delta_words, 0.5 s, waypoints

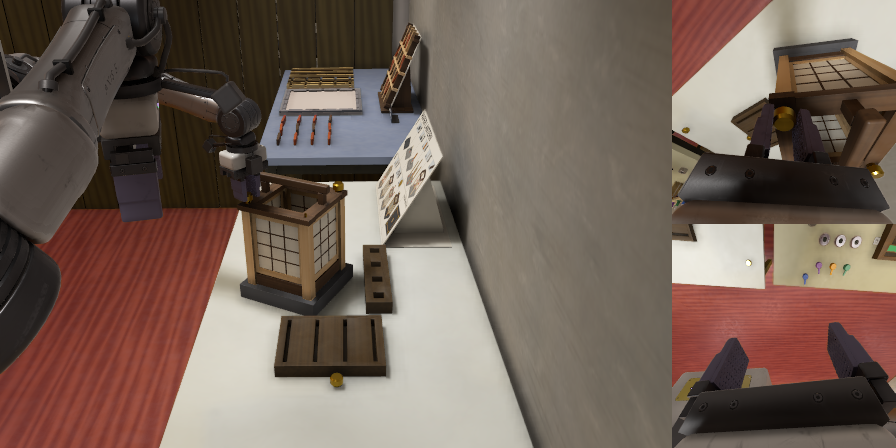R -208 264 613, 0 100 0, 24 0 -97, 94. L -210 579 1307, 1 100 -1, 70 0 71, 25. Base. Camera 854, -1 45 89, 100 2 0

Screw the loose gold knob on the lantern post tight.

R right 0 L down 1 cw 64 close 10
